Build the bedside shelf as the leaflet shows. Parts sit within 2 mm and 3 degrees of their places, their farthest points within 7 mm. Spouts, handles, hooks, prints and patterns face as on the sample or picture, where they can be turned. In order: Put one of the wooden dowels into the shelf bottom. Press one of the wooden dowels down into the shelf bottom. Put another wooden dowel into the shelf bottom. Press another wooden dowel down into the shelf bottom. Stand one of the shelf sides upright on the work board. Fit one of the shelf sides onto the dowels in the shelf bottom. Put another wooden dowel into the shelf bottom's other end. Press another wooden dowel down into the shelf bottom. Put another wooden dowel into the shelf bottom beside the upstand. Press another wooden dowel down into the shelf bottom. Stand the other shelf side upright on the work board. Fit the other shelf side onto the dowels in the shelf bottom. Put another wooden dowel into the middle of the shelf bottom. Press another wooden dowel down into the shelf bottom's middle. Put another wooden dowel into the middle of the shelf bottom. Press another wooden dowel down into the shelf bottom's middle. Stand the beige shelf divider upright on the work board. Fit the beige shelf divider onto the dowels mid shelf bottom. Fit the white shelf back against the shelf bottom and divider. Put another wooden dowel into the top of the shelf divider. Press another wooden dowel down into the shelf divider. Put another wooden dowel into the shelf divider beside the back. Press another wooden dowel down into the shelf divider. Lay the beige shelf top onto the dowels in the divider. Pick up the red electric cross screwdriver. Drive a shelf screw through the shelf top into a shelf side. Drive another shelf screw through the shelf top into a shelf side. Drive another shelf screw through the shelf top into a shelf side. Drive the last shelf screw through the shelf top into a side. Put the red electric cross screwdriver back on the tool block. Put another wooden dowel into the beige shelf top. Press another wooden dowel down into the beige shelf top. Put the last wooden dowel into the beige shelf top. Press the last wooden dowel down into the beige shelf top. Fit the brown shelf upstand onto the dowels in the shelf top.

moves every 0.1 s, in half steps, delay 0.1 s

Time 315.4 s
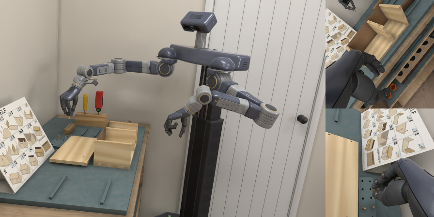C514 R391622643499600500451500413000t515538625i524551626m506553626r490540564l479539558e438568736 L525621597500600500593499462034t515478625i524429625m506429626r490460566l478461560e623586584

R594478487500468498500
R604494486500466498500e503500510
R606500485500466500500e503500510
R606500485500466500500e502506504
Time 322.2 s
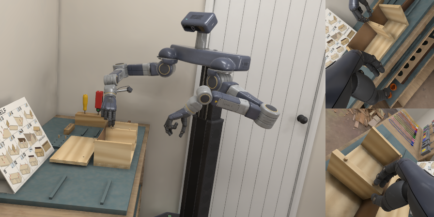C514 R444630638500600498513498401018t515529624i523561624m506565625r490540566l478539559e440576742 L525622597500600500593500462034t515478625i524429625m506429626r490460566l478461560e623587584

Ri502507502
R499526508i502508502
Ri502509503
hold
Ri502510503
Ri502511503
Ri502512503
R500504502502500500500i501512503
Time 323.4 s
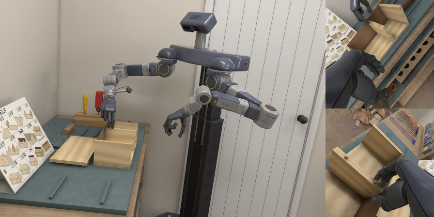C514 R444631639501600500513500401025t515529624i525574627m506565625r490540566l478539559e440577742 L524622596501600500593499462034t515478625i524429625m506429626r490460566l478461560e623587584

R504452502i499492498e494472497
R502460502i499494498e494472495
R502474502
R500486500i500498500
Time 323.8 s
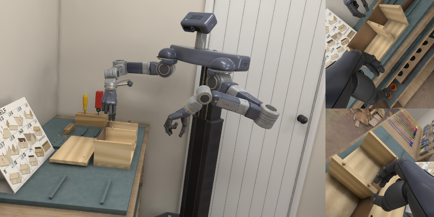C514 R444622639500600501513500401021t515529624i524566625m506565625r490540566l478539559e439571742 L525621597500600499593500462034t515478625i524429625m506429626r490460566l478461560e623587584

hold
hold
hold
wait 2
B501503497
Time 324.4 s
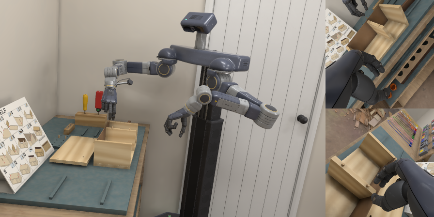C514 R444621639500600500513500401020t515529624i524564626m506565625r490540566l478539559e439570742 L525621597500600500593499462034t515478625i524429625m506429626r490460566l478461560e623587584

B505510486
B511521472
B517533458
B521542446
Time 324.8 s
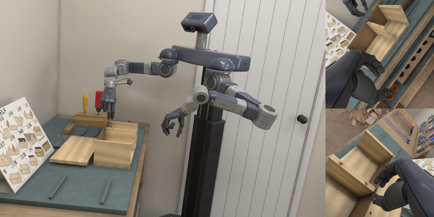C514 R442621640500600500507500400020t515529624i524564626m506565625r490540566l478539559e443570742 L520621593500600499590499457034t515478625i524429625m506429626r490460566l478461560e619587576

B525548437
B528552431
B530554428
B529553429
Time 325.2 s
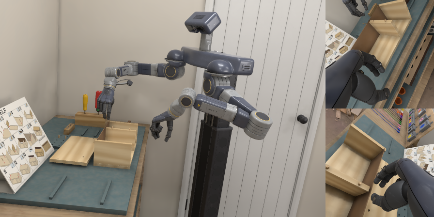C514 R438621638500600500487501401020t515529624i524564626m506565625r490540566l478539559e457570739 L506622577500600500580500440034t515478625i524429625m506429626r490460566l478461560e601587544

B527550433
B524545440
B520538450
B515528462
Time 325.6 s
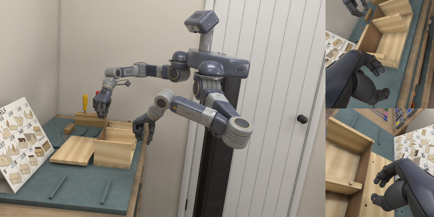C514 R433621638501600500468501405020t515529624i524564626m506565625r490540566l478539559e473570734 L488622565500600500567500426034t515478625i524429625m506429626r490460566l478461560e573587514

B509518475
hold
hold
hold
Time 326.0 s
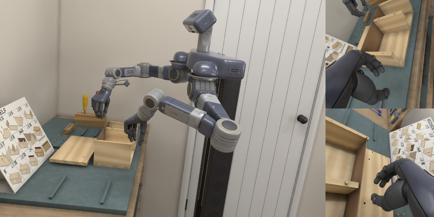C514 R432621639501600500462501407020t515529624i524564626m506565625r490540566l478539559e479570732 L482622563500600500562499422034t515478625i524429625m506429626r490460566l478461560e561587504

hold
hold
hold
Lt500501500i500498501m500501499
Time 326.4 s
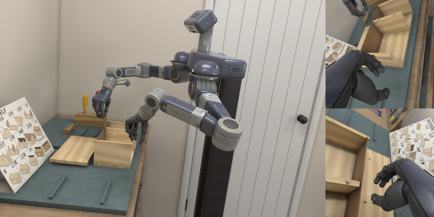C514 R432621640500600500463500407020t515529624i524564626m506565625r490540566l478539559e479570732 L482621564500600499562499422034t515478625i524429625m506429626r490460566l478461560e562587504

Lt499508501i498490502m499510493
Lt500520501i496478501m499522478
Lt500529499i495471498m499526459
Lt501527497i494476496m499517461
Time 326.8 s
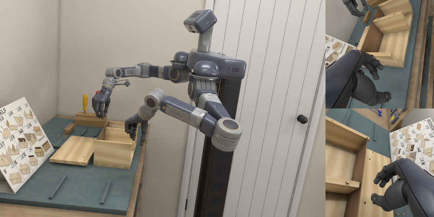C514 R432621640501600500463500407020t515529624i524564626m506565625r490540566l478539559e479570732 L482621563500600499562499422046t515490626i522413627m506446611r490460566l478461560e561587504

Li497486497m500506476
Li496495499m501501490
Lm501500495
Lm501500496
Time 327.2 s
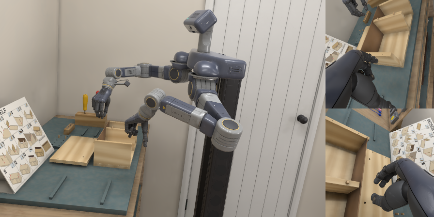C514 R432621640501600500463500407020t515529624i524564626m506565625r490540566l478539559e479570732 L482622563500600499562499422072t515512623i516393623m505457578r490460566l478461560e561587504

hold
Ri500501500
Rt500493502i500510502m500493495
Rt500479502i497524502m499482480
Rt500466500i496534500m499479463
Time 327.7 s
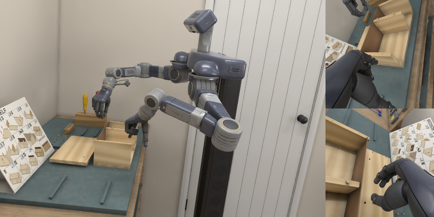C514 R432621640501600500463500407022t515528625i524567626m506563624r490540566l478539559e479570732 L482621563500600499562499422071t515512623i515396624m506457575r490460566l478461560e561587504

Rt500466497i492531496m499486460
Ri497519496m501497471
Ri496507497m501501485
Rm501501494
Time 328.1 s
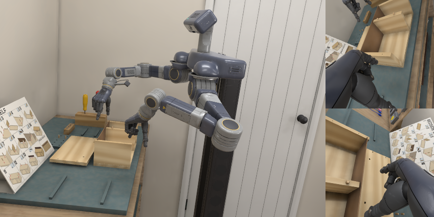C514 R432621640501600500463500407066t515491624i517603625m505543580r490540566l478539559e479570732 L482622563500600499562499422071t515512623i515396624m506457575r490460566l478461560e561587504

hold
Ri499503499
Rt500502501i499497501 Lt500492502i500503501
R502500502500504500500t500511501i499489500 L500498502500498500500t500482502i500512501
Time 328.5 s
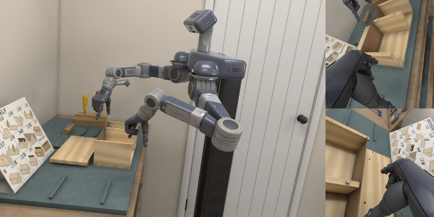C514 R432621640501600500463500407069t515488623i516602625m506544574r490540566l478539559e479570732 L482622563500600499562499422071t515512623i515396624m506457575r490460566l478461560e561587504

R500502502500508498500 L496498502500494498500i500512501
R498504504498514496500t500513501i500490500 L488500503500488496500t500488500i500511500
R493506507499522494500i500490500 L479500504502482496500t500490500i500510500
R491508509497530492500t500504499i500488500 L471498507503476494500t500488500i500511500
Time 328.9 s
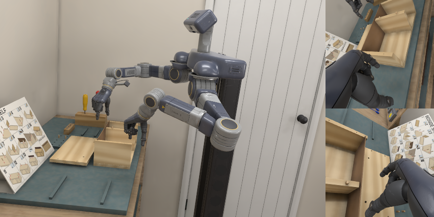C514 R432622640502600500457501410053t515499625i515590625m506544574r490540566l478539559e479570732 L480621563502600500566499425047t516495625i515409626m506457575r490460566l478461560e559586504

R489510509497534490500t500502498i500490500 L465498509503472492500t500488500i500511500
R491512509499534490500t500507499i500489500e498490500 L463500508503470490500t500490500i500511500
R491512509499536490500t500510500i500495500e496490498 L461500506503468490500t500498499i500505499m500500499
R489510509497536490500t500511500i500495500e496492498 L461500506503468492500t501480495i502521495m500500497r500500498l501499498
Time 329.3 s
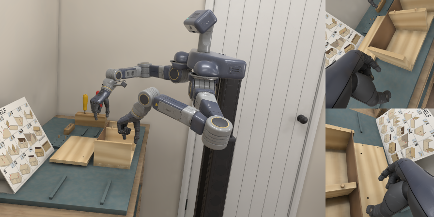C514 R429624642509600497437504423039t515506625i515577626m506544574r490540566l478539559e479569732 L473622565508600503580496440027t516482625i515422626m506457575r490460566l478461560e551585502

R491510509497536490500t500511500 L463500506503468492500t500498500i500503500m500499500r500501500l501500500
R491510509499536492500t500502500i501493499 L463498506503470492500t501485497i502516497m500500499r500500499l500500499
R491512509499534492500t502518496i503478494m500500498r500500498l501500498 L463498506503470492500t499508502i499492502m500500501r500500501l500500501e452488501
R491512511497534490500t500503500i500501500m500501500r500500501l501500500 L463500508503468492500m500500501e449486503
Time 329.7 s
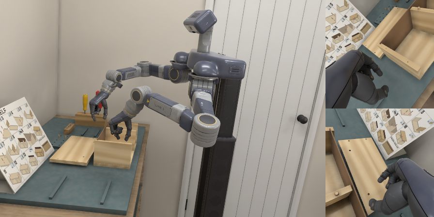C514 R427626644515598492419508443025t515518625i515572626m506543574r490540566l478539559e478568732 L465622566513599508591491460012t516472623i516434624m506456573r490460565l479461559e540584502

R489512511497536490500i499507501m500500501r500500501 L465500509503468490500
R489510509497536490500m500500501l500500501 L465500507503468490500
R491510509497536490500 L465500507503468492500
R491510509499536490500e491500491 L467498509503468492500
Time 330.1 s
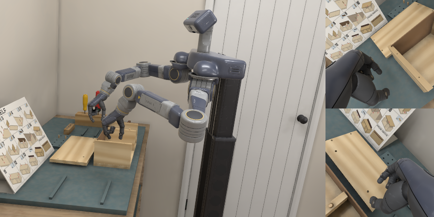C514 R424629645520597485407514466021t515522624i515571625m506544574r490540566l479539559e478569731 L456622568518597514597485482021t515478624i515428625m506456574r490460566l479461559e529581503

R493512509499536490500e489498489 L469498507503470492500
R491512511499534490500e491502491 L467500507503470490500
R491512511497534490500e491502491 L467500507503468490500
R491510509497536490500e489502489 L467498507503468492500
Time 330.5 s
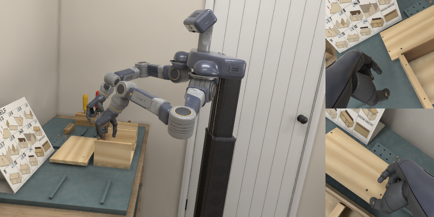C514 R422632647523595478403521491022t515521625i515572625m506544574r490540566l479539559e476569729 L449622570521596521597478505022t515479624i515428625m506456574r490460566l479461559e520580505

R491510509499536490500 L467498507503468492500
R491512509499536490500 L469500507503470490500
R493512509497536490500 L469500507503470490500e458488522
R493512509497534490500 L469500507503468492500e460486522
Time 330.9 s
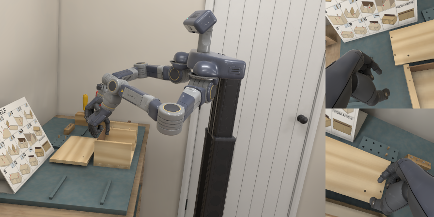C514 R420635649523593470406529517022t515521625i515572625m506544574r490540566l479539559e474570727 L441622571522593528592471527022t515479624i515428625m506456574r490460566l479461559e511579509

R493510511499534490500 L469500507501468492500
R493512511499536490500 L467500507501470492500
R491512509499536490500 L467500507503470490500
R491510507497534490500 L469504507503468490500
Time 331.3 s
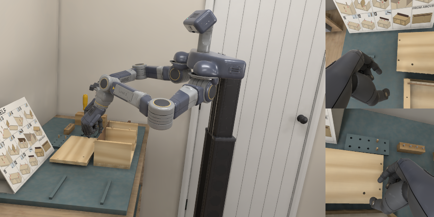C514 R417637651521590462417537541022t515521625i515572625m506544574r490540566l479539559e472572725 L433622573520592535581464547022t515479624i515428625m506456574r490460566l479461559e502576514

R491510509497534490500e489500487 L469510507503468492500
R493512509499536490500e489500487 L469518507503470492500
R493510509499536490500 L469526507503470492500
R493510509499534490500 L469532507503468490500
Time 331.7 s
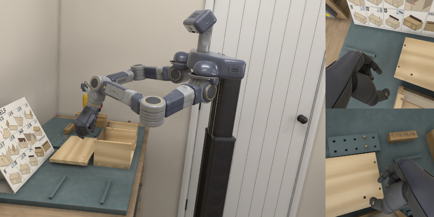C514 R415640652518588456434544561022t515521625i515572625m506544574r490540566l479539559e470573722 L426624575518589542565458563022t515479624i515428625m506456574r490460566l479461559e495577520

R493512507497534490500 L469536507503468490500e470510537
R493512507497536490500 L469538507503470492500e472506535
R493510509499536490500 L469540507503470492500
R493510509499534490500 L469538507503468492500
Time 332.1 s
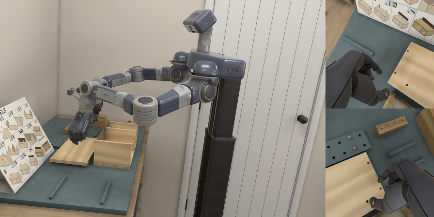C514 R413643654512586450456550575022t515521625i515572625m506544574r490540566l479539559e469575720 L418632576513587548545452575022t515479624i515428625m506456574r490460566l479461559e489579527

R493512507497534490500 L469538507503468492500
R493512507497536490500 L469536507503470492500
R493510507499536492500e490504483 L471536507503470492500
R495508508499532492500e491502485 L475532508501472492500
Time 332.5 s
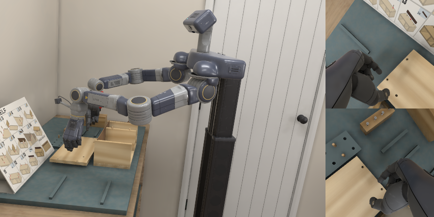C514 R410645656505584446481553582022t515521625i515572625m506544574r490540566l479539559e467578717 L410641578508585552522448582022t515479624i515428625m506456574r490460566l479461559e483581537

R495506508499526492500e491502485 L481526506501478494500
R498506504499518494500 L488516503500486496500
R500504502500512498500 L494510501500490498500
R502500500500506500500
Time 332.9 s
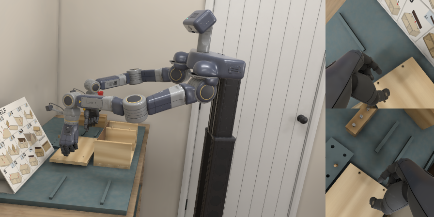C514 R408647657499584445501555584022t515521625i515572625m506544574r490540566l479539559e466578714 L405647579503584554506446584022t515479624i515428625m506456574r490460566l479461559e479582545

hold
hold
hold
L502500498
R502504502 L502504500
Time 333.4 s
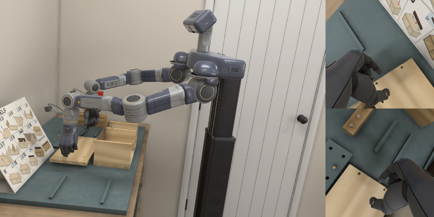C514 R408647657497584445504555584022t515521625i515572625m506544574r490540566l479539559e466579714 L405647579502584554504446584022t515479624i515428625m506456574r490460566l479461559e479582546

R504514502 L504514504502500500500
R506524505 L506524505
R504532504 L506532505
R504534502 L506534505
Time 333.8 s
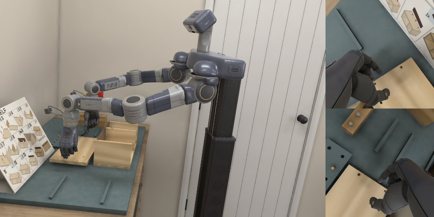C514 R408651658497584445504555584022t515521625i515572625m506544574r490540566l479539559e467580714 L405651580502584555504445584022t515479624i515428625m506456574r490460566l479461559e479584547

R504528498 L504528502
R503518494 L504518504
R501508488 L505508511
R502500484 L505500515
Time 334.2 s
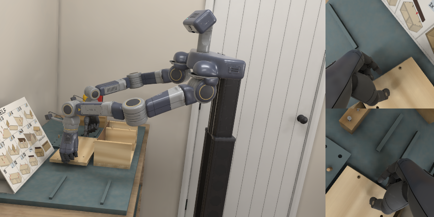C514 R409657658498584445504555584022t515521625i515572625m506544574r490540566l479539559e467584713 L405657581502584555504445584022t515479624i515428625m506456574r490460566l479461559e479587549

R502498480 L504498519
R502498480i500499500 L504498519
R502498482 L504498519i500503500
R502500484i500494500 L504500517i500506500
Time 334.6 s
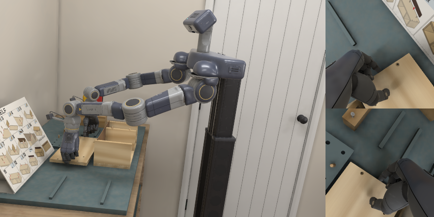C514 R408657655497584446504554584024t515521625i515577626m506544574r490540566l479539559e466584711 L405657584502584554503446584024t515479624i515423625m506456574r490460566l479461559e479587551

Ri501492500 Li500509500
R503502486i501490500 Li501511499
Ri501488499 Li501513499
Ri501486499 Li502514499
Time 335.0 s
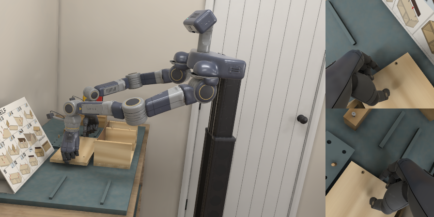C514 R408657655497585447504553584026t515521625i514580626m506544574r490540566l479539559e466584710 L405657584502585553503447585025t515479624i514421626m506456574r490460566l479461559e478587551

Ri502485498 Li502515499
R503500488i502484498 Li502516498
R503498486i502483498 L505498515i502516498
R503490486i502482498e494492495 L505490515i502517498e496490504
R503476486i502481497 L505478515i502518498
R506460484i502480497 L505460513i502519497
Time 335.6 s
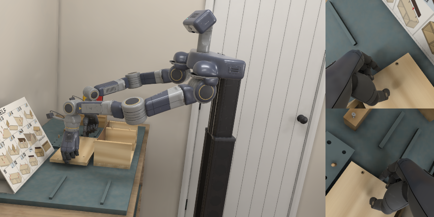C514 R408656655497585447504553585025t515521625i514579626m506544574r490540566l479539559e465583710 L405656584502585553503447585025t515479624i514422626m506456574r490460566l479461559e478586551

R508442479i503479496 L507442509i502521496
R509426475i503478496 L508426503i503522496
R509416469i503477496e487460493 L508416497504504500500i503523496
R510410463496500500500i502477495e485456488 L507410493i503523495
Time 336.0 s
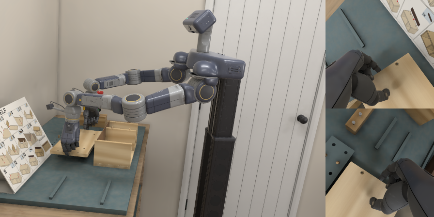C514 R409643653497585447504553585024t515521625i515577626m506544574r490540566l479539559e465579712 L406644582502585553503447585024t515479624i515423626m506456574r490460566l479461559e478582547

R510408459i502476495e484458482 L507410491502504500500i502524495
R513414453i503476495e484464478 L509414487
R516424445i503476495e483466472 L512424481502504500500i503524495
R519440432494500499500 L515442469502504500500i503524494
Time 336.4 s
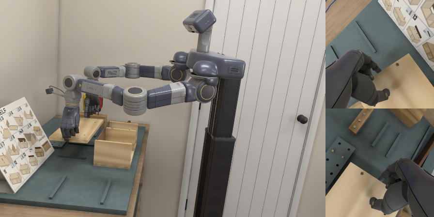C514 R410626648497585447505553585023t515521625i515575626m506543574r490540566l479539559e462569710 L406626576502585552504448585023t515479624i514425626m506456574r490460566l479461559e479574541

R523460416i503476494 L517460453502504500500i504525494e513478469
R523476408496500502500i503475494 L518478445502506500500
R523488410496502502500 L517490449502506500500i504525494
R520494424i503474494 L514496463502506500500i503526493
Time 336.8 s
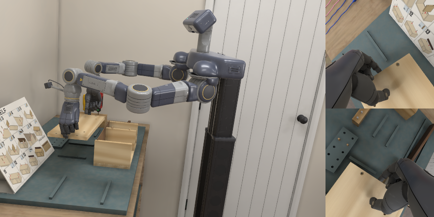C514 R414619634496585448507553585023t515521625i514575626m506543574r490540566l479539559e459565702 L409619562503587550505450586023t515479624i515425626m506456574r490460566l479461559e482569533

R516498445i504474493 L510498483
R512498463i504473493 L508498501i503527493
hold
Ri504473493 Li503527493
